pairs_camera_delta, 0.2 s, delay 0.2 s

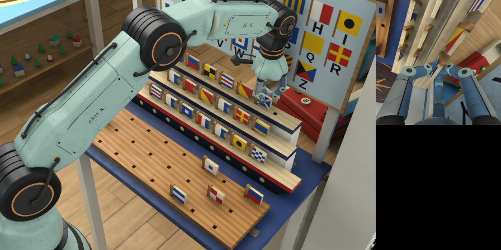R 216 -80 1227, 2 69 72, 66 -55 51, 3, tips 0 -13 146, 5 5 143, -6 6 143. Base. Camera 1733, 2 -72 -69

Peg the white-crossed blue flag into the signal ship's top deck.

position x=+0 y=-4 z=-4 rotation rx=+0.1 ry=+0.1 rz=+0.0 grip=+13 thumb thumb_x=+0 thumb_y=-9 thumb_z=+0 index index_x=+8 index_y=+4 index_z=+1 middle middle_x=-7 middle_y=+4 middle_z=+1 | base forward=+0 left=+0 turn_left=+0.0
